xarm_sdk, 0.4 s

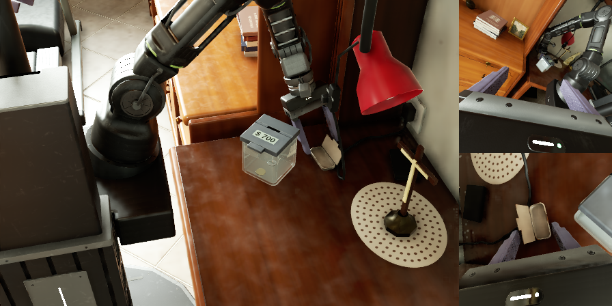R 122 -622 36, -35 -27 -90, -16 96 -22, 68. L 422 37 344, -29 -88 -37, -92 16 36, 110. Camera -902 -195 1008, 72 -14 -68, -20 -98 -2
right.set_servo_cartesian([122.1, -622.4, 36.4, -166.1, -22.4, -176.1])
right.set_gripper_position(523)
left.set_servo_cartesian([422.1, 37.4, 343.9, 135.4, -59.0, -59.4])
left.set_gripper_position(850)

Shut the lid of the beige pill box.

right.set_servo_cartesian([122.4, -624.8, 28.5, -165.6, -22.4, -176.4])
left.set_servo_cartesian([422.1, 37.5, 343.9, 135.4, -59.1, -59.5])
